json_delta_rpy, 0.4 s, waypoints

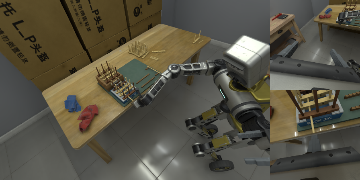R 647 -135 50, 45 -50 -74, -74 -67 0, 0. L 204 336 347, 85 -16 -50, -37 -86 -36, 110. Base. Camera 535 516 912, 10 -67 -74, -99 1 -13

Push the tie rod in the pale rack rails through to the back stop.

{"right": {"position": {"x": 30.0, "y": -32.3, "z": 0.3}, "rotation": {"roll": 0.1, "pitch": 0.1, "yaw": 0.0}}}
